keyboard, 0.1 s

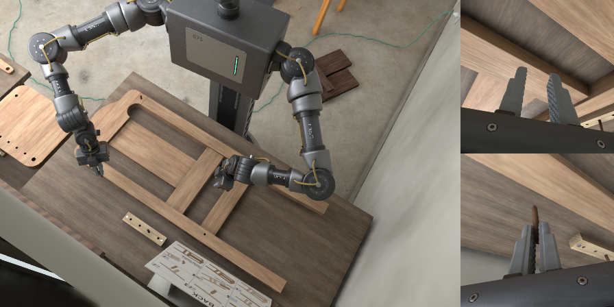R -405 1437 552, 7 94 -33, 98 0 21, 7. L 59 1435 525, -33 94 7, -19 1 -98, 26. Base. Camera 1551, 7 91 41, 100 -7 0

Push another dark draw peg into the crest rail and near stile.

R> a15 w18 x7 L> a19 r1 s13 q4
